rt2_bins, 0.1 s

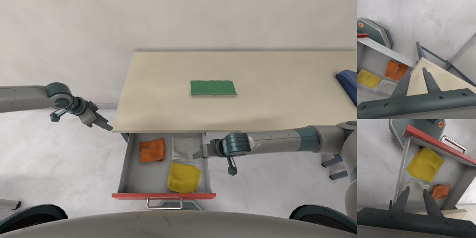R 391 -104 811, 18 37 -91, -16 93 34, 46. L 520 352 891, 17 -20 -96, 77 64 0, 42. Base. Head 0 55. Camera 127 1 1507, 57 0 -82, 0 -100 0

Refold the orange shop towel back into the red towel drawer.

0 129 133 127 128 128 127 163 130 128 129 128 128 128 171 128 128 128 128 128
